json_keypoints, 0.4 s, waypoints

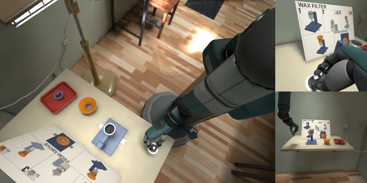R 391 226 148, 5 53 -85, 99 -11 -1, 5, tips 15 35 124, 21 58 125, 4 53 124. Base. Camera 531 220 787, -18 -36 -92, -97 20 11
{"arm": {"points": [385.2, 162.6, 249.8, 378.1, 227.4, 148.3, 403.4, 224.7, 148.0], "thumb": [15.0, 35.1, 124.3], "index": [21.4, 57.8, 125.4], "middle": [3.8, 53.2, 124.3]}, "base": [0.0, 0.0, 0.000]}

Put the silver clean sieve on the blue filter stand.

{"arm": {"points": [493.4, 112.4, 341.2, 500.0, 175.5, 238.9, 518.9, 169.0, 238.0], "thumb": [16.2, 41.6, 123.2], "index": [20.9, 52.3, 123.5], "middle": [3.8, 53.6, 124.6]}}
